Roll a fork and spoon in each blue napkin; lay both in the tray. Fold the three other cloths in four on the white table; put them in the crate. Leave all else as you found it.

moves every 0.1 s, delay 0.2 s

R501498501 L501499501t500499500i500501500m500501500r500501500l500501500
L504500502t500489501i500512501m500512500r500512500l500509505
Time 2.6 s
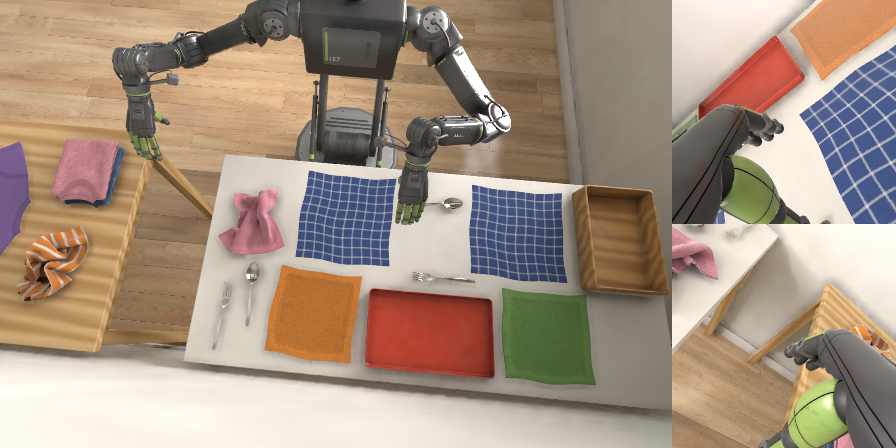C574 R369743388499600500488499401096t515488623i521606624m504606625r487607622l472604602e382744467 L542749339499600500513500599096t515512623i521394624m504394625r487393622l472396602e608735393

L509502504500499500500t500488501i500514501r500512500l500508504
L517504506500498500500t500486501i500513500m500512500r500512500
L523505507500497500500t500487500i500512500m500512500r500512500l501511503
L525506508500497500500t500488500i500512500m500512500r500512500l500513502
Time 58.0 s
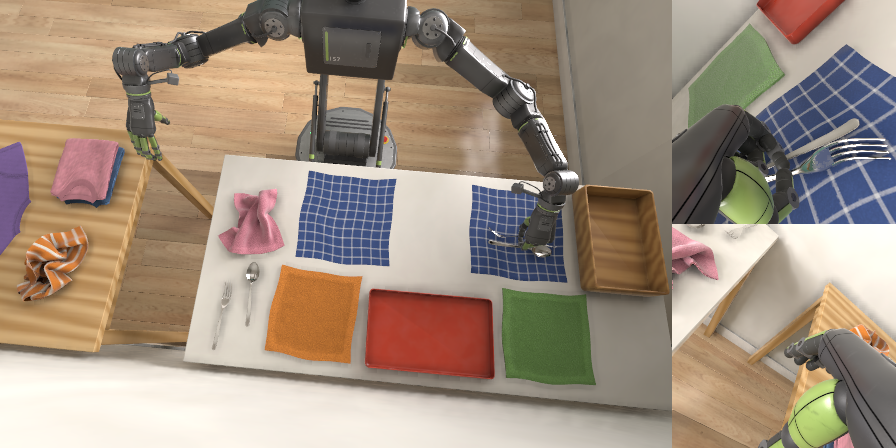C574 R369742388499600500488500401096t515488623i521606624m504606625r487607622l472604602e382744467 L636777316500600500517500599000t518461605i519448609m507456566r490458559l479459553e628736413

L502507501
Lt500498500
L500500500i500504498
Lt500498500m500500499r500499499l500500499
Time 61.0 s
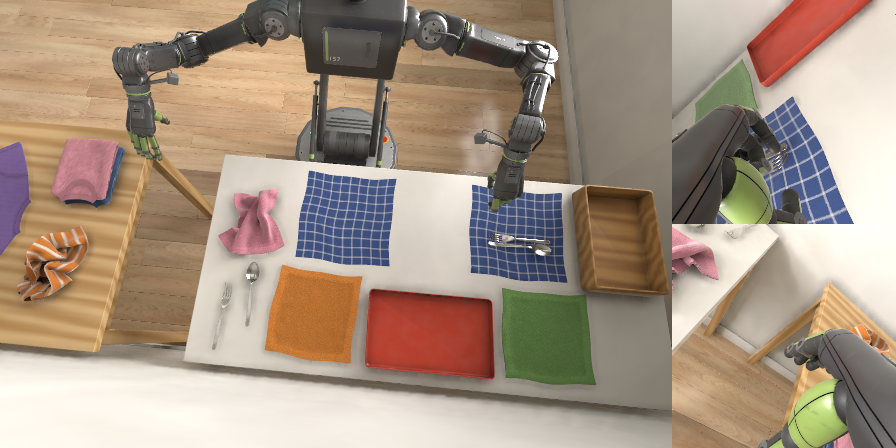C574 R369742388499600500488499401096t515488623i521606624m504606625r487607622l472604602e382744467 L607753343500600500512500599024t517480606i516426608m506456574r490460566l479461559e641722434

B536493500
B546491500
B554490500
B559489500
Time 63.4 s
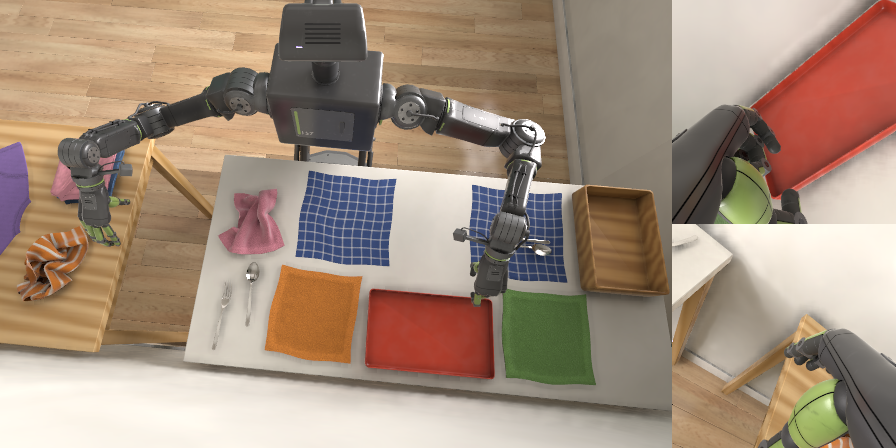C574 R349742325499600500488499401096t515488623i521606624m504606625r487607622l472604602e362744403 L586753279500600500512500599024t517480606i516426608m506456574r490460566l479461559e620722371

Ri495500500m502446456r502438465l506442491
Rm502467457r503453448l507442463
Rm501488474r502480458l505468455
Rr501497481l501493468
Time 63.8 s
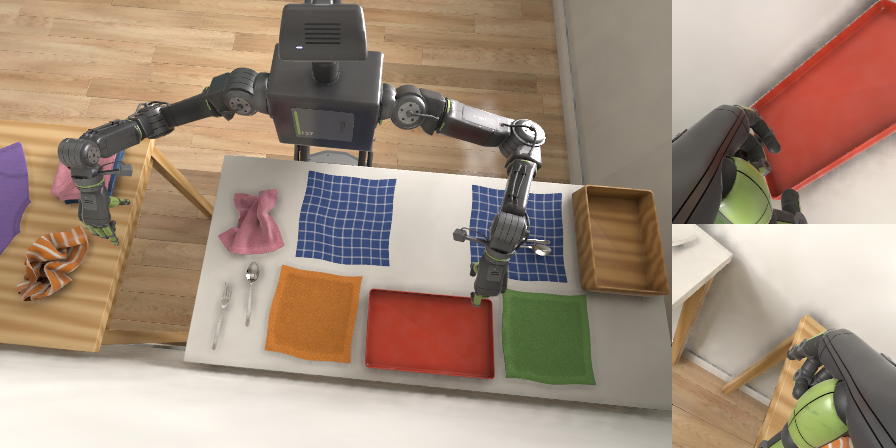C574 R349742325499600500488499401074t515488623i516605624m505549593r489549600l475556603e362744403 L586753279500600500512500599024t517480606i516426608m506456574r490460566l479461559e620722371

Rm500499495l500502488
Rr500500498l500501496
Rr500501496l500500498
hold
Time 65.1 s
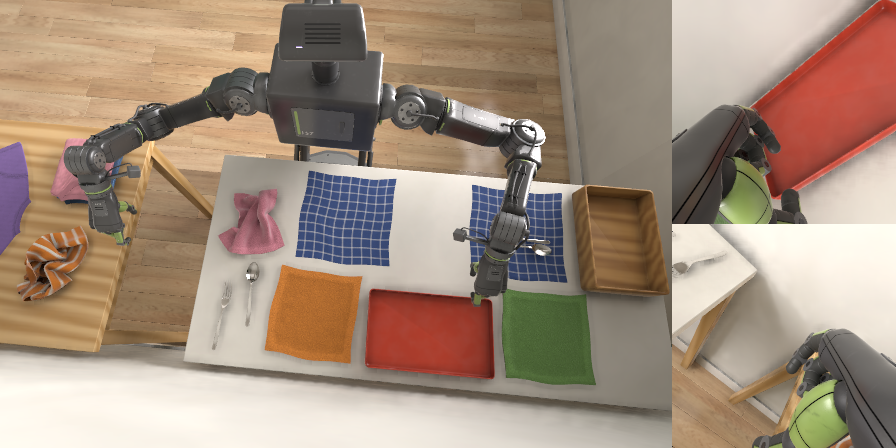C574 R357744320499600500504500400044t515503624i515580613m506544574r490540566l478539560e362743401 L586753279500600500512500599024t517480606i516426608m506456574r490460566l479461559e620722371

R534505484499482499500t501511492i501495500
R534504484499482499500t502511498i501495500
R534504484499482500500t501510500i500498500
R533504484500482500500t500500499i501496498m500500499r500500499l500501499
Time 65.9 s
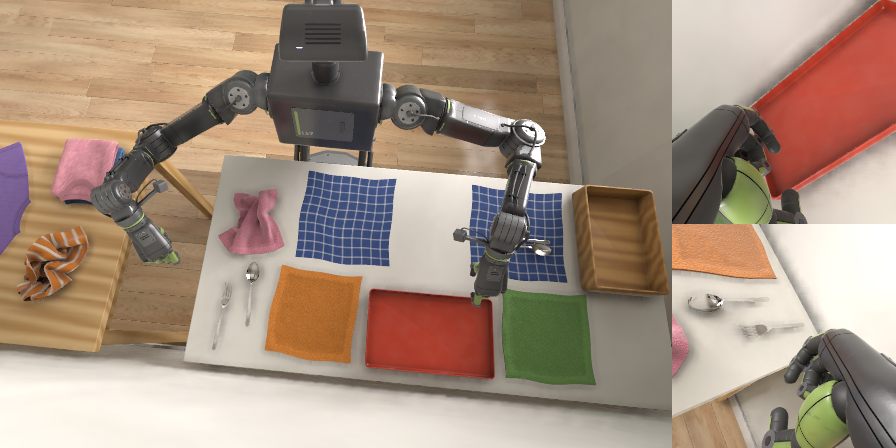C574 R388749304500600500557500418017t516523606i518565607m506543574r490540566l478539559e367745380 L586753279500600500512500599024t517480606i516426608m506456574r490460566l479461559e620722371

R532505485499482499500t500502499i500497499m500501500
R531506486500482499500t500508497i501492496m500500497r500500497l500500498 L500499501
R529506487500483500500t500501500i500499500m500500499r500500499l499500500
R529507488500483500500t500500501i499503501m500500501l500500501
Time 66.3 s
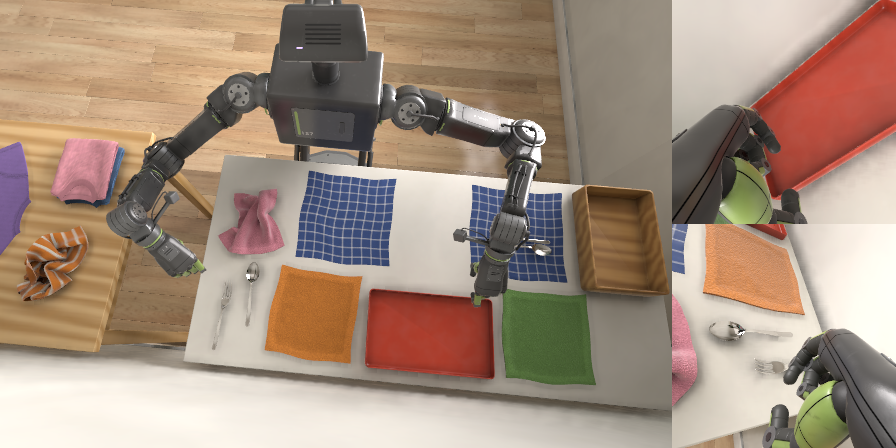C574 R400751297500600500575500434012t517527606i518564608m506543574r490540566l479539560e372747370 L586753279500600500512500599024t517480606i516426608m506456574r490460566l479461559e620722371

R530509488499482499500r500500501l500500501
R531512488499482499500
R531515488500483500500
R528518489500483500500
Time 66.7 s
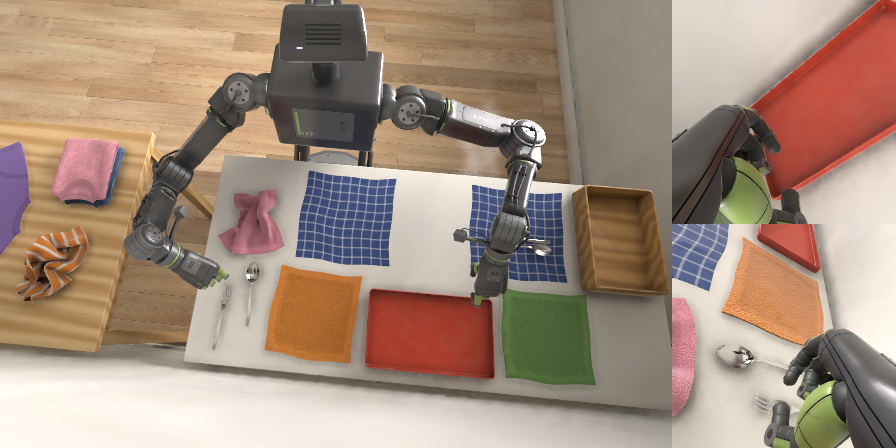C574 R413754291500600500590500456010t517529606i518564607m506543574r490540565l479539560e380747360 L586753279500600500512500599024t517480606i516426608m506456574r490460566l479461559e620722371

R525519491500483500500
R521521494499484500500
R519523495499487500500
R512524497500492499500
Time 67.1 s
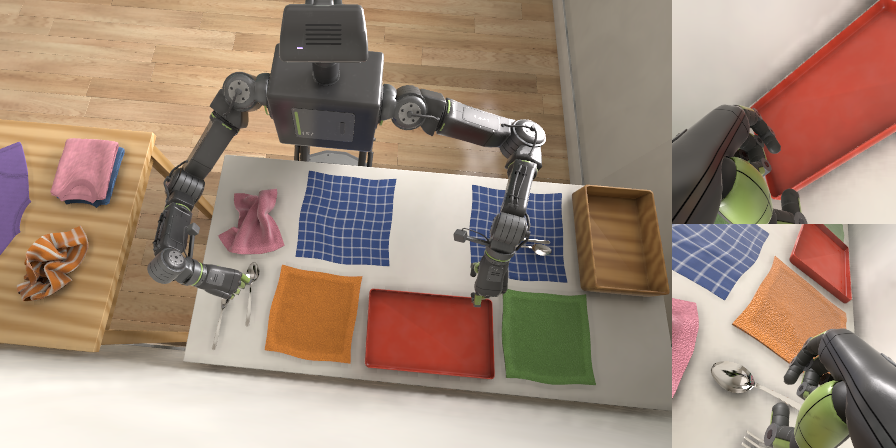C574 R425762286500600501598500480010t517529606i518565608m506544574r490540566l478539560e389748351 L587753279500600500512500599024t517480606i516426608m506456574r490460566l479461559e620722371

R505523499
R501516500
R499506501
hold
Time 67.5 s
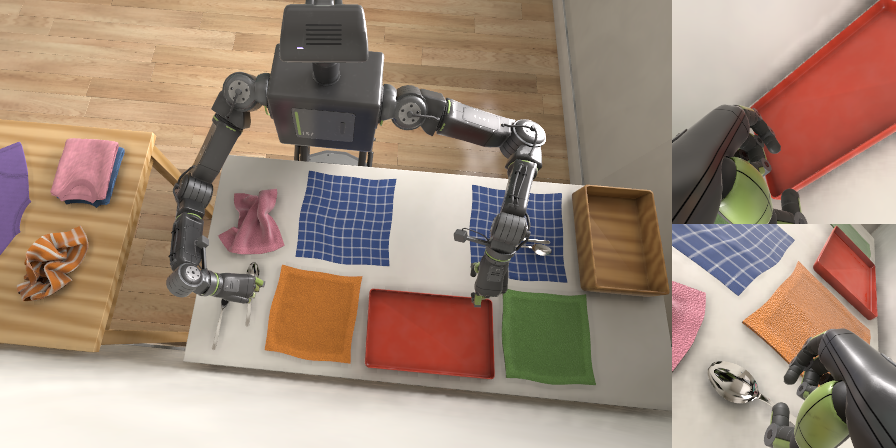C574 R431772284500600501600500493010t517529606i518565608m506544574r490540566l478539560e394751349 L587753279500600500512500599024t517480606i516426608m506456574r490460566l479461559e620722371

hold
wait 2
R499498501
R498498502
hold
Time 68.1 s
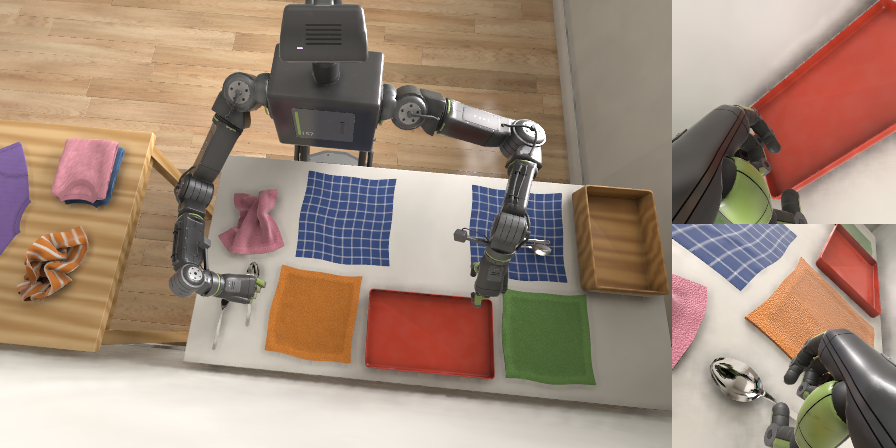C574 R431774284500600500600500493010t517529606i518565608m506544574r490540566l478539560e394752350 L587753279500600500512500599024t517480606i516426608m506456574r490460566l479461559e620722371

hold
hold
R500501501t500501500i500499500
R500503500t501504499i501496499m500500498r500500499l500500499
R501505500499500500500t500502499i500498499m500500499r499500500l501500500
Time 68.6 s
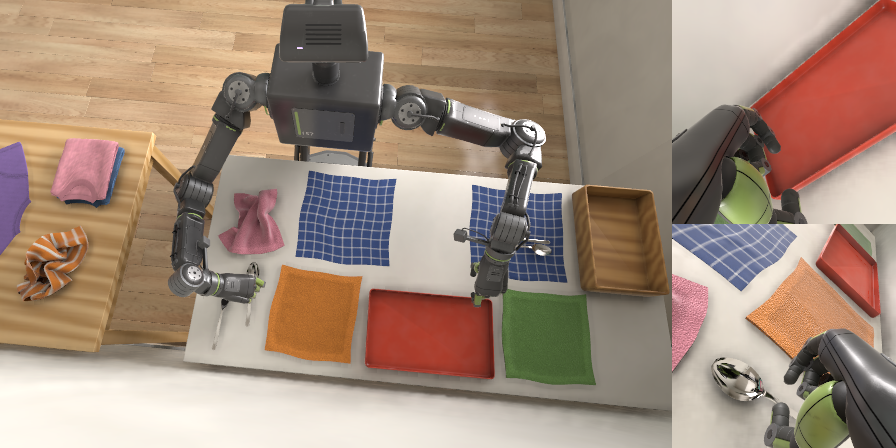C574 R431774284500600500600500493010t517529606i518565608m506544574r490540566l478539560e394752350 L587753279500600500512500599024t517480606i516426608m506456574r490460566l479461559e620722371

R501507501t501505498i501496498m500500498r500500498l501500498
R501509501t500499501i500501501m500500501r500500501l500500501
R500508501l500500501
R500508501l500500501
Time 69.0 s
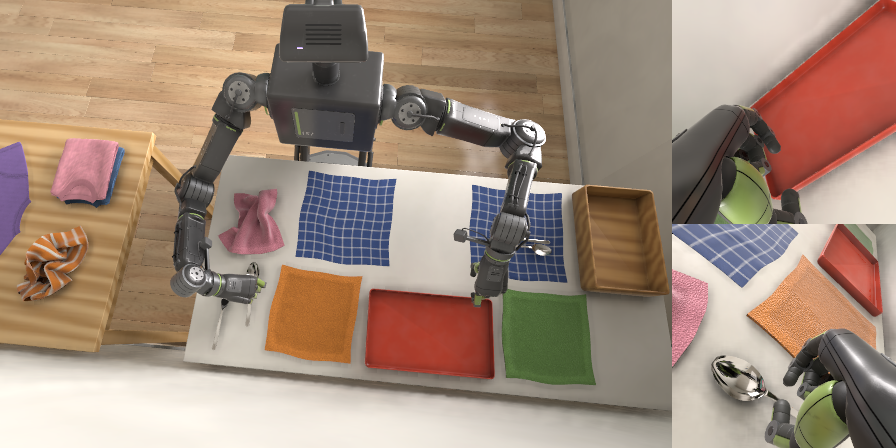C574 R431776284500600500600500493006t518532605i518562606m506543573r490540565l479539559e394753350 L587753279500600500512500599024t517480606i516426608m506456574r490460566l479461559e620722371

R500508501
R500507500
R499505500
hold
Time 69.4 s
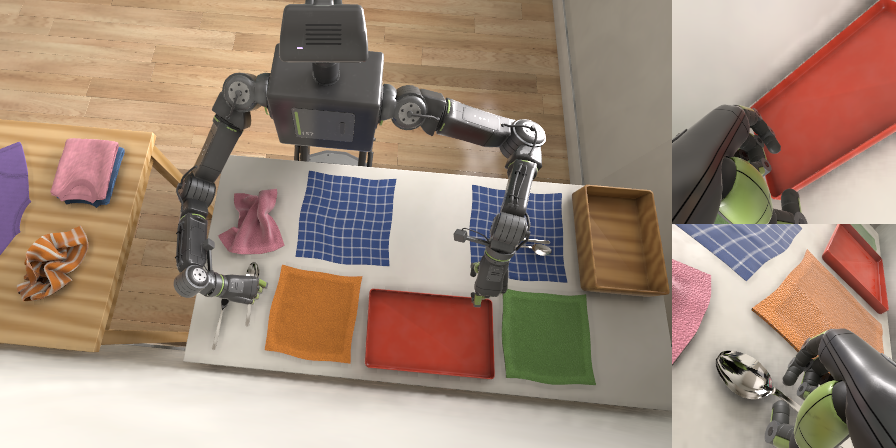C574 R432780284500600500600500493008t518531607i518563608m506543574r490540566l479539560e394754351 L587753279500600500512500599024t517480606i516426608m506456574r490460566l479461559e620722371

hold
hold
R499498502500501501500t500505500i500495500
hold
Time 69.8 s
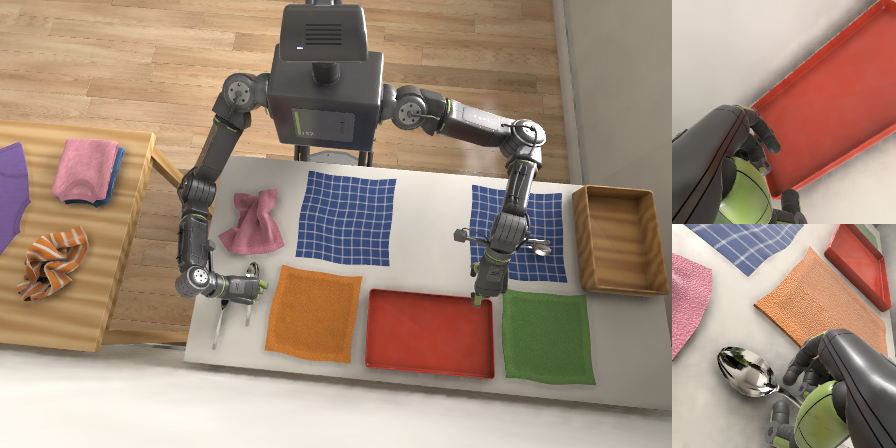C574 R432782283500600500600500493008t518531607i518563608m506543574r490540566l479539560e394755351 L587753279500600500512500599024t517480606i516426608m506456574r490460566l479461559e620722371

Ri500495500
Ri501495500
Rt500501500i501495500
Rt500496500i501495500
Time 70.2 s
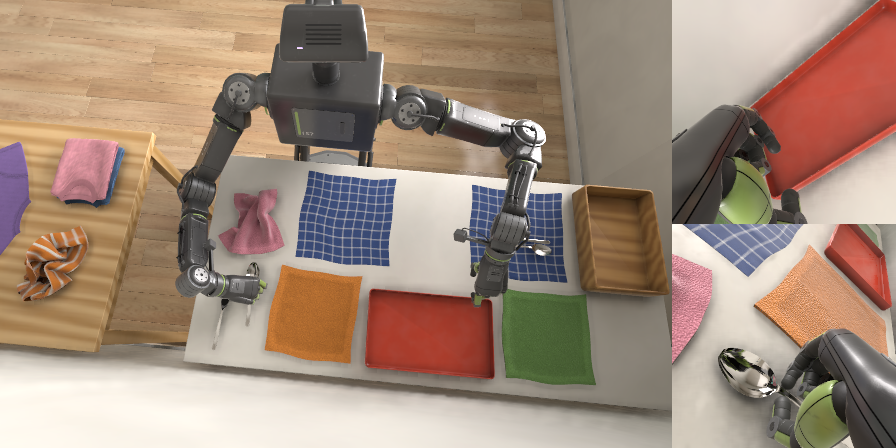C574 R432781284499600500600501492000t518536607i518558608m506543574r490540566l479539560e394755352 L587753279500600500512500599024t517480606i516426608m506456574r490460566l479461559e620722371

Rt500498499i500499499
Rt500502498i500498498m500500499r500500499l500500499
Rt500505498i500497498m500500497r500500497l501500497
hold
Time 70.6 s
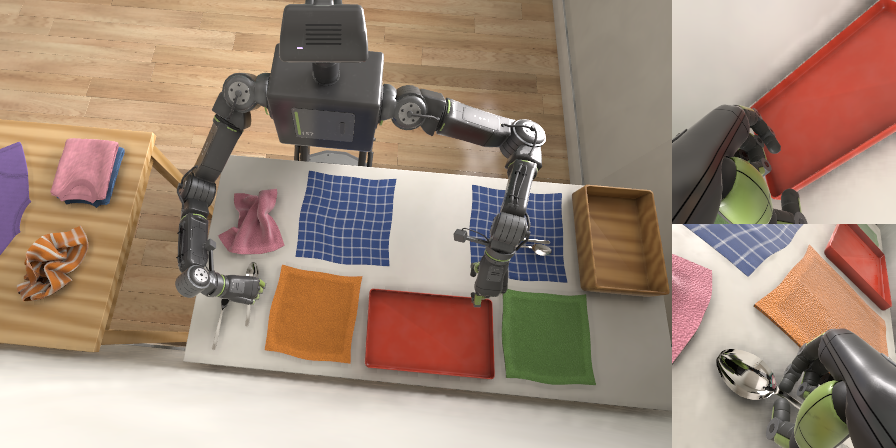C574 R431781284499600500600501492000t517534606i519554608m506543574r490540566l479539560e394755352 L587753279500600500512500599024t517480606i516426608m506456574r490460566l479461559e620722371

Rm500500497r500500497l501501497
Ri501497499m500500497r500500497l501500497
Rt501503499m500500497r500500497l500500498
R499499501500500499500i501496498m500500497r500500497l500500498
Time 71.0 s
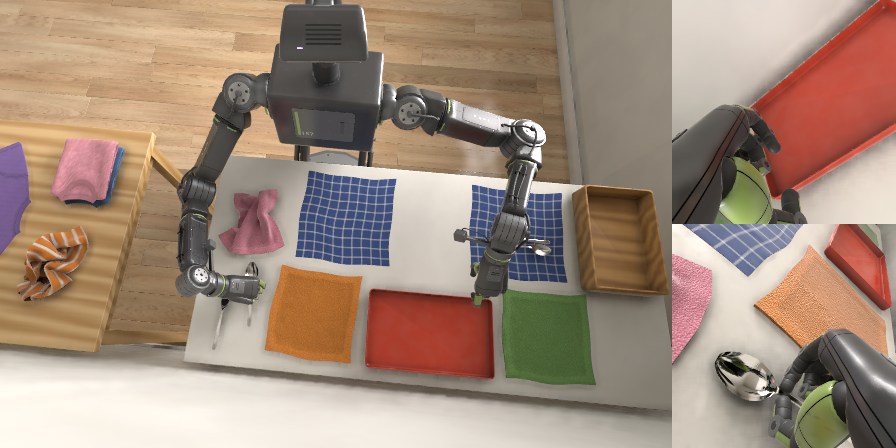C574 R431781284499600500600501492000t517536606i519553607m506544570r490540562l479539556e394755352 L587753279500600500512500599024t517480606i516426608m506456574r490460566l479461559e620722371

R499498501
R499496501t500504499m500500497r500501498l500501498
R499494501
R499493501
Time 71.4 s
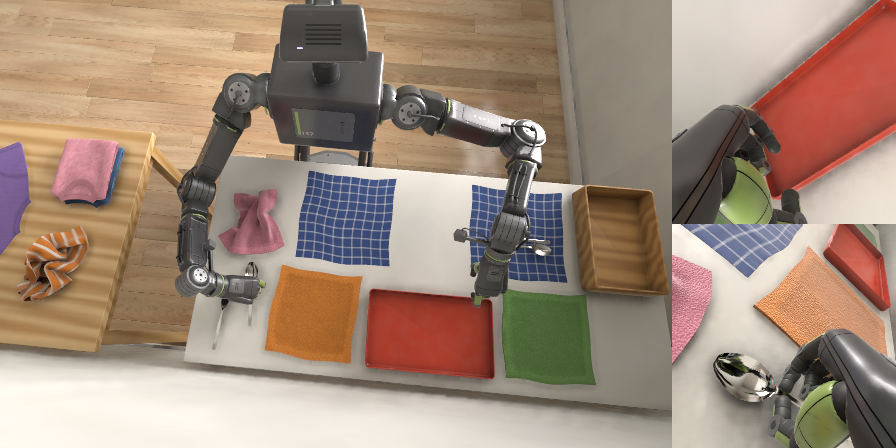C574 R431781284500600500600500492000t518536606i520553607m506544566r490540559l479540553e394755352 L587753279500600500512500599024t517480606i516426608m506456574r490460566l479461559e620722371

R500492501t501504498m500501499r499501499l500501499
R500490501
R499489501
R499489501
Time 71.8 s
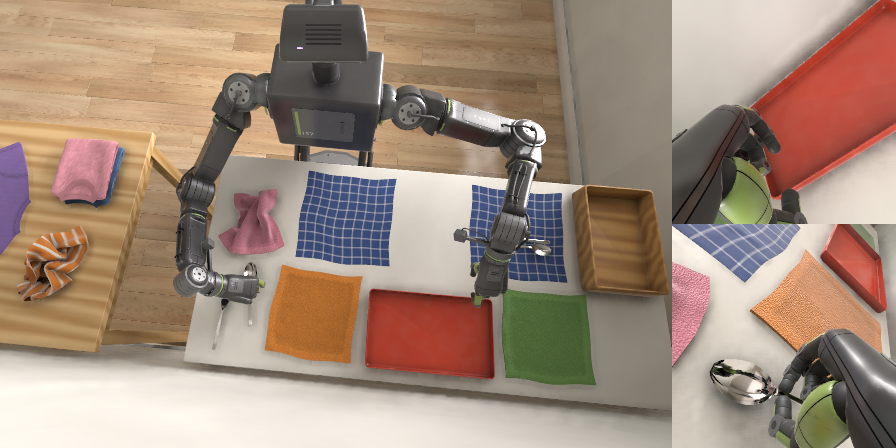C574 R432778284500600500600500492000t517536606i520553608m506544565r490541558l478541552e394754351 L587753279500600500512500599024t517480606i516426608m506456574r490460566l479461559e620722371

R499489501
R499488500
R499487500
R500488501
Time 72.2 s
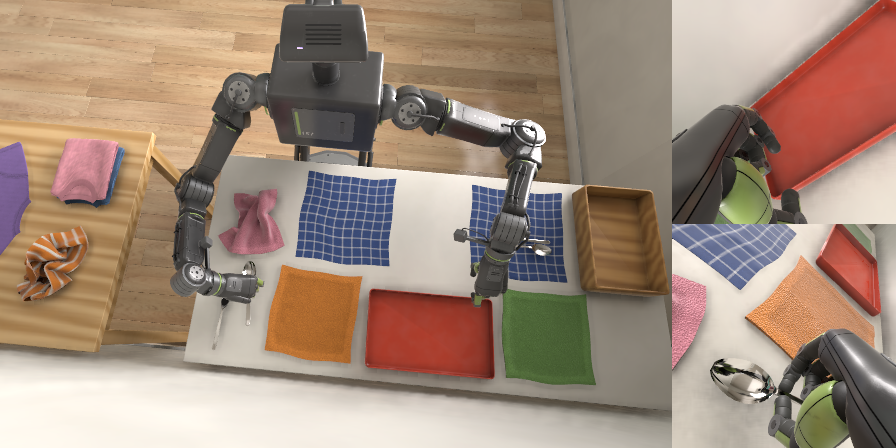C574 R431774284500600500600500492000t517536606i520553608m506545564r490541558l478541552e394753350 L587753279500600500512500599024t517480606i516426608m506456574r490460566l479461559e620722371

R500490501
R499494501
hold
hold
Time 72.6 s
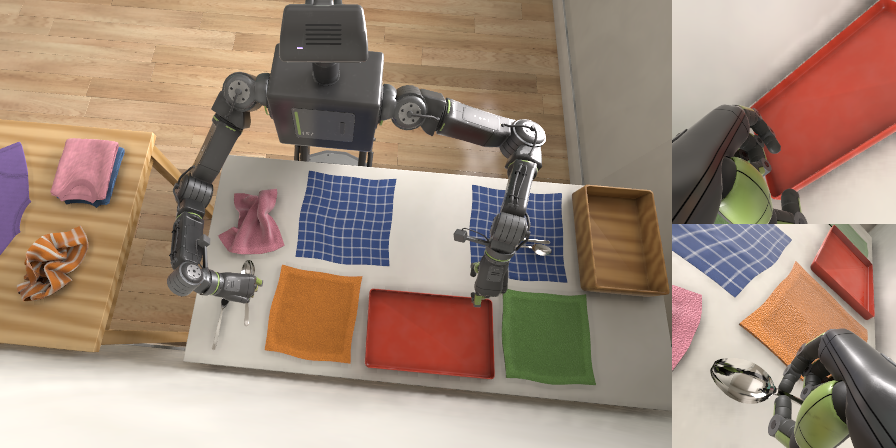C574 R432770284500600500600500492000t517536606i520553608m506545564r490541558l478541552e394750349 L587753279500600500512500599024t517480606i516426608m506456574r490460566l479461559e620722371

R499499501
R500499502
R504499504500503500500
R510499506500507500500
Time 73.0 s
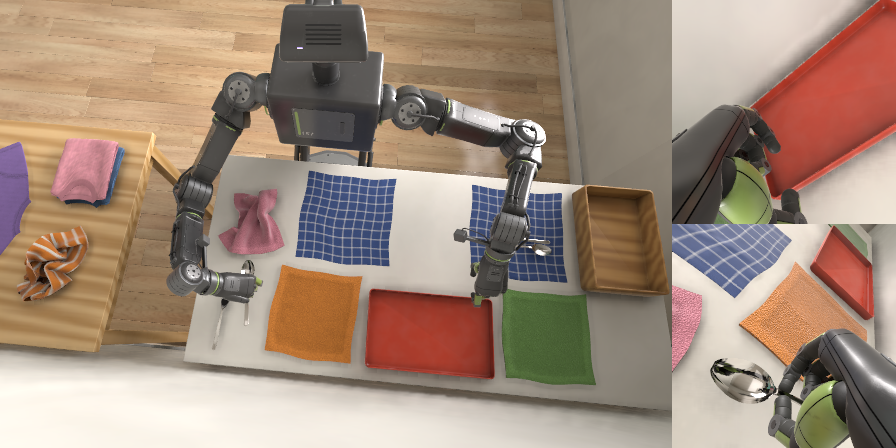C574 R431770284500600500600500492000t517536606i520553608m506545564r490541558l478541552e394750349 L587753279500600500512500599024t517480606i516426608m506456574r490460566l479461559e620722371

R516498510500511500500
R521497513500513499500
R523497515500514499500
R523497515500515500500
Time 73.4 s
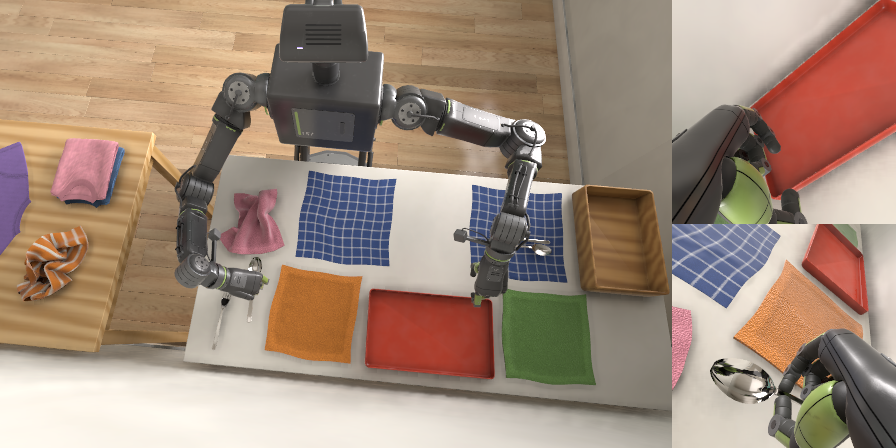C574 R437769286500600500598500480000t517536606i520553608m506545564r490541558l478541552e393753351 L587753279500600500512500599024t517480606i516426608m506456574r490460566l479461559e620722371

R523498514500515500500
R523498514500515500500
R523498515500515500500
R523497514500515499500
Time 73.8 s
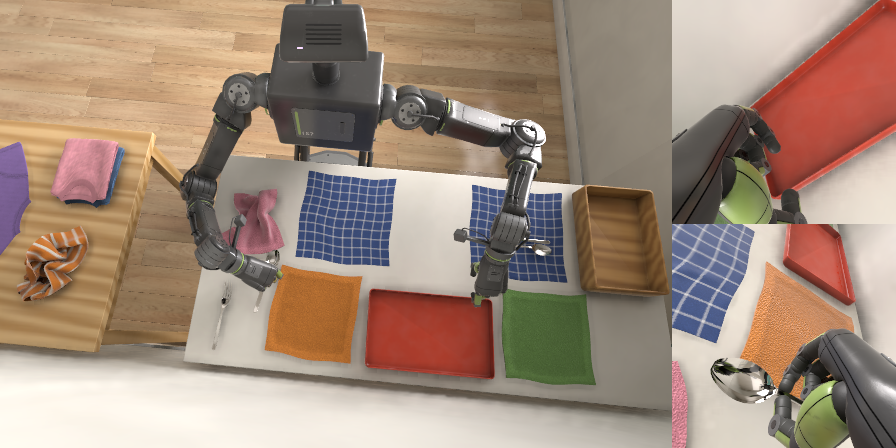C574 R447769292500600500591500459000t517536606i520553608m506545564r490541558l478541552e394759355 L587753279500600500512500599024t517480606i516426608m506456574r490460566l479461559e620722371

R523497514501515499500
R523498514501515500500
R523498514500515501500
R523499515500515501500
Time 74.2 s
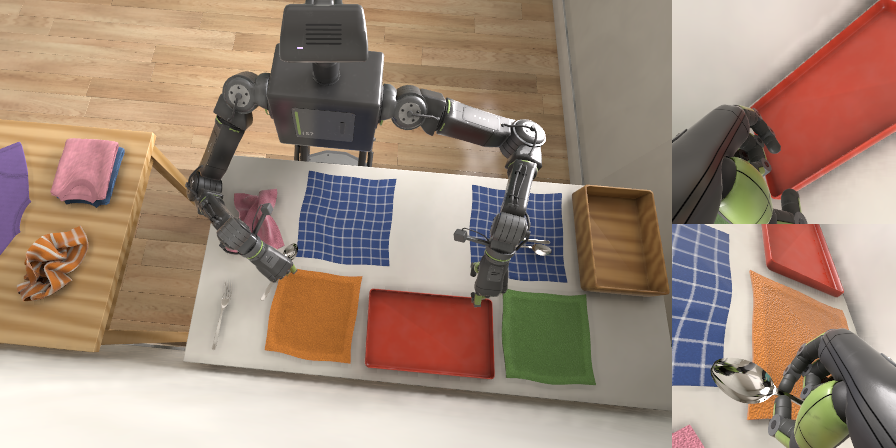C574 R458768297501600500580499440000t517536606i520553608m506545564r490541558l478541552e396763357 L587753279500600500512500599024t517480606i516426608m506456574r490460566l479461559e620722371

R523498515500515500500
R523498514501515500500
R522499514501515500500
R522499514500515500500
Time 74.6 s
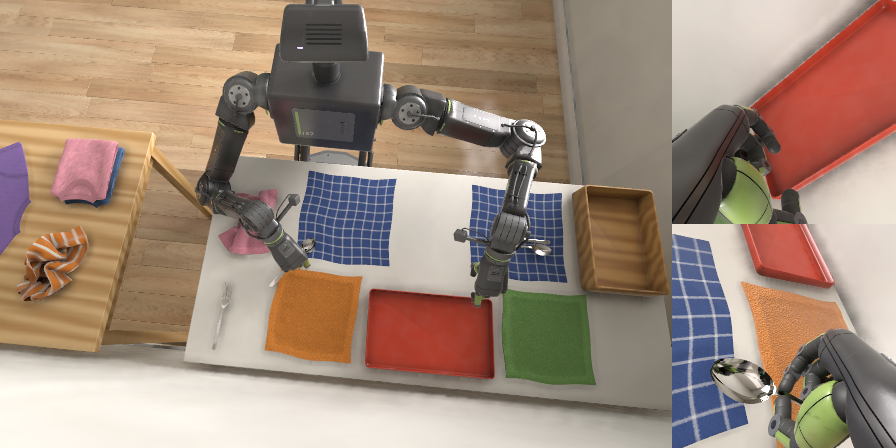C574 R468768303500600500564500423000t517536606i520553608m506545564r490541558l478541552e402766356 L587753279500600500512500599024t517480606i516426608m506456574r490460566l479461559e620722371

R522499514500515500500
R498500500500500500500
hold
hold
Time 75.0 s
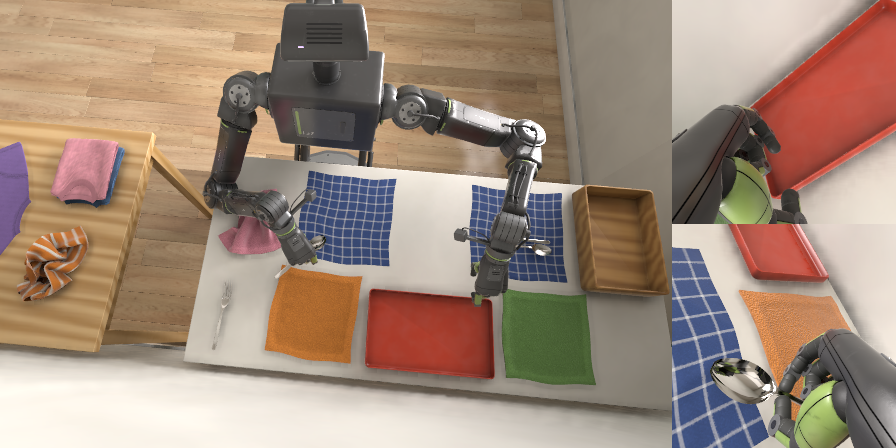C574 R473768306500600500555500416000t518536606i520553608m506545564r490541558l478541552e407767354 L587753279500600500512500599024t517480606i516426608m506456574r490460566l479461559e620722371

R498500500
hold
R499499500500500500500
Re496495497
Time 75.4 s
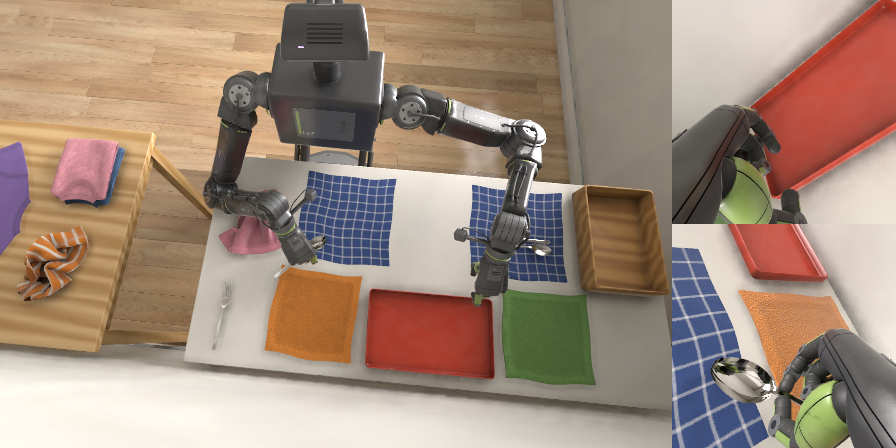C574 R473768306500600500555500416000t518536606i520553608m506545564r490541558l478541552e407767354 L587753279500600500512500599024t517480606i516426608m506456574r490460566l479461559e620722371

Re492492496
Re491492497
hold
hold
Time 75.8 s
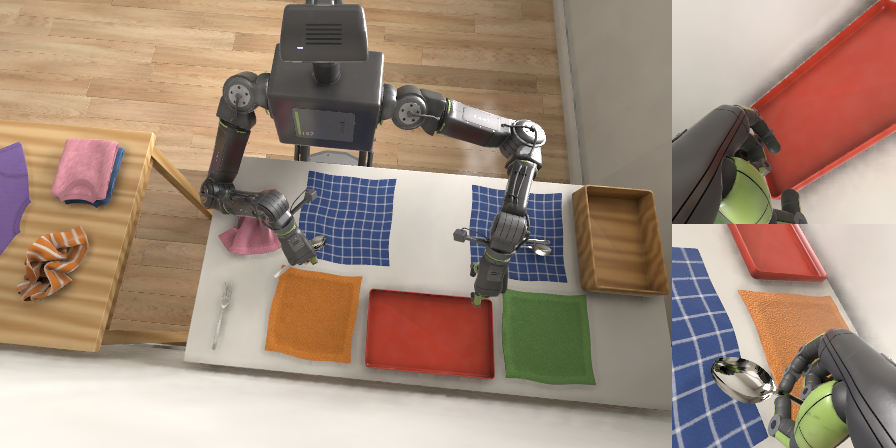C574 R473768306499600500555500416000t518536606i520553608m506545564r490541558l478541552e406766353 L586753279500600500512500599024t517480606i516426608m506456574r490460566l479461559e620722371

hold
hold
hold
Re488487495
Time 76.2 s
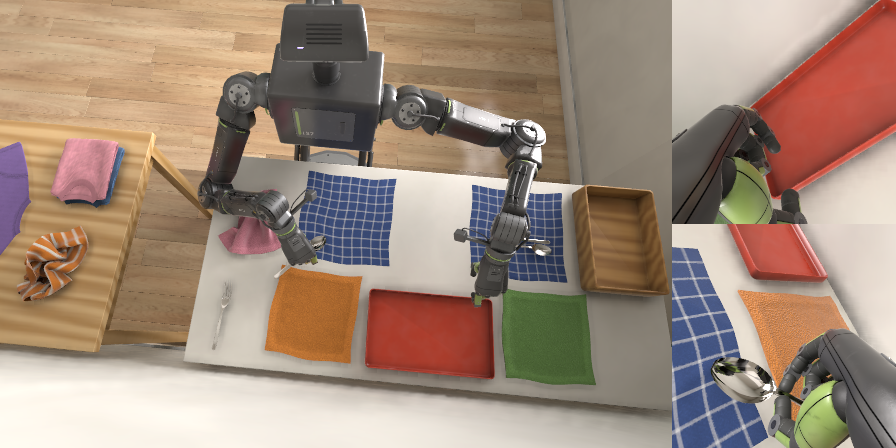C574 R473768306500600500555500416000t518536606i520553608m506545564r490541558l478541552e405765353 L587753279500600500512500599024t517480606i516426608m506456574r490460566l479461559e620722371

Re477473491
Re474466489
Re477465490
Re479464491
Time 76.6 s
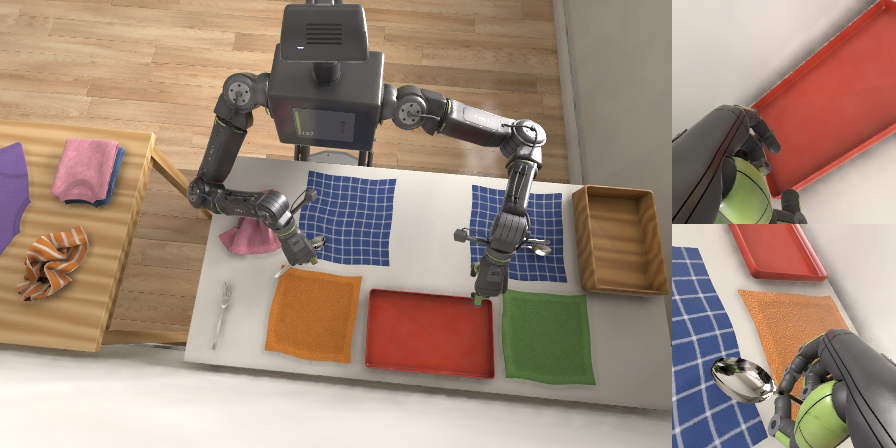C574 R473768306499600500555500416000t518536606i520553608m506545564r490541558l478541552e400759351 L587753279500600500512500599024t517480606i516426608m506456574r490460566l479461559e620722371

Re482463492
Re485463493
Re488463494
Re489462495
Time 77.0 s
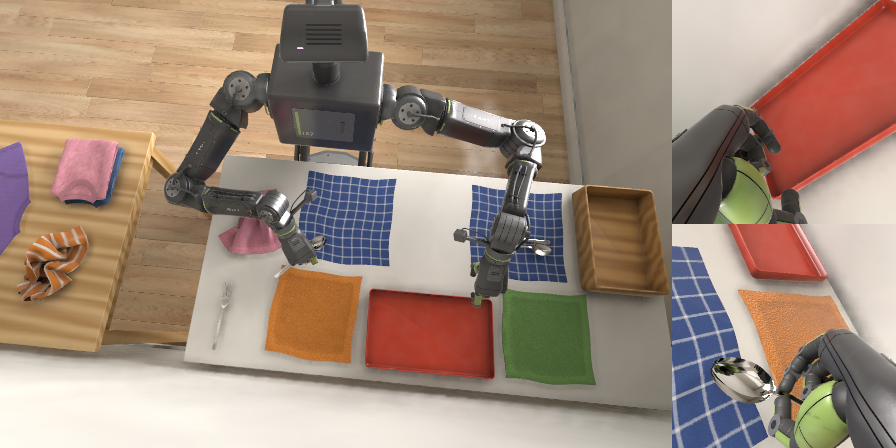C574 R473768306499600500555500416000t518536606i520553608m506545564r490541558l478541552e389740347 L587753279500600500512500599024t517480606i516426608m506456574r490460566l479461559e620722371

Re494464495
hold
hold
hold
